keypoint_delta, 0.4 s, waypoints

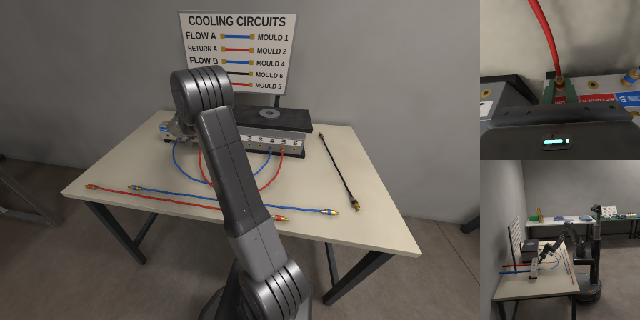R -177 513 760, 9 87 49, -98 0 18, 18. Base. Camera 571, 0 64 77, 100 0 0

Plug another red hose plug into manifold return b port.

R500500499522500496479500504 B500500500
